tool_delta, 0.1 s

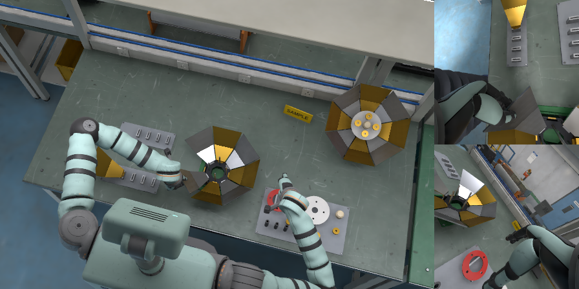R 200 1516 500, 0 100 0, 1 0 100, 81, tips 13 -10 103, 17 85 106, 3 88 105. L -146 1584 570, 57 74 36, 63 -68 39, 0, tips 13 -31 104, 20 -43 106, 6 -43 104. Base. Camera 1718, -1 91 41, 100 1 0

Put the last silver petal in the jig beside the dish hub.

R500500500t500500500i500503499 L500498503499500499500t500492498i499503499m500502499 B500500500
